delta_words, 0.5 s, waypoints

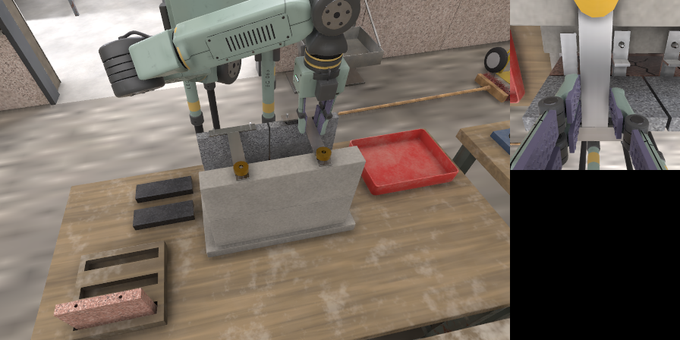R 103 427 502, -2 100 8, -98 0 -19, 25. Base. Camera 711, -3 75 66, 100 4 0

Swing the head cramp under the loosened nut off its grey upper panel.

R right 44 up 1 near 4 tipaway 1 cw 31 close 24 B500500500
